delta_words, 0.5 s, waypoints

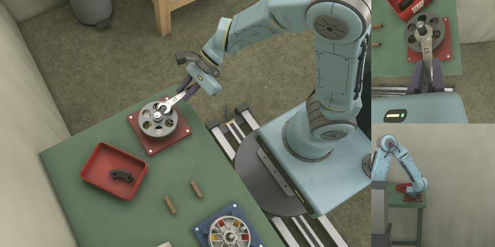R -7 789 437, -63 61 -48, -60 0 80, 18. Camera 1692, 0 92 39, 100 -1 0

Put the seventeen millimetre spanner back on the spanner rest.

R left 2 up 53 near 75 cw 2 close 18
